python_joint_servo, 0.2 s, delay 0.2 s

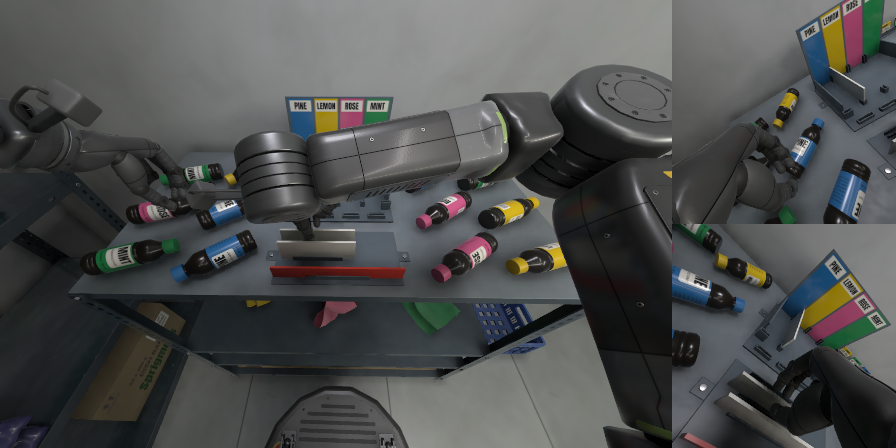R joints 116 6 -91 110 70 -98 99, 423 60 967, 3 -10 -99, 100 1 3, 13, tips 15 33 124, 24 60 126, 6 61 125, -10 40 66, -21 39 60. L joints 120 79 -84 125 88 -80 52, 425 291 1036, 0 -17 -98, -100 -1 0, 14, tips 15 -33 125, 24 -61 125, 7 -62 125, -10 -40 66, -21 -39 60. Torso joints 206. Base. Head 2 40. Camera 142 5 1289, 67 2 -74, 3 -100 0
right.servo_j([2.021, 0.102, -1.590, 1.911, 1.228, -1.710, 1.733])
right.gripper.move(0.013)
right.move_thumb(0.015, 0.033, 0.124)
right.move_index(0.024, 0.060, 0.126)
right.move_middle(0.006, 0.061, 0.125)
right.move_ring(-0.010, 0.040, 0.066)
right.move_little(-0.021, 0.039, 0.060)
left.servo_j([2.102, 1.370, -1.461, 2.178, 1.540, -1.390, 0.911])
left.gripper.move(0.014)
left.move_thumb(0.015, -0.033, 0.125)
left.move_index(0.024, -0.061, 0.125)
left.move_middle(0.007, -0.062, 0.125)
left.move_ring(-0.010, -0.040, 0.066)
left.move_little(-0.021, -0.039, 0.060)
torso.move(0.206)
base.move(0.000, 0.000, 0.000)
head.move(0.027, 0.703)

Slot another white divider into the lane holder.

right.servo_j([2.003, 0.100, -1.607, 1.917, 1.207, -1.702, 1.746])
right.gripper.move(0.012)
right.move_index(0.023, 0.060, 0.125)
right.move_middle(0.006, 0.061, 0.126)
left.move_thumb(0.015, -0.032, 0.125)
left.move_ring(-0.010, -0.040, 0.065)
left.move_little(-0.022, -0.039, 0.059)
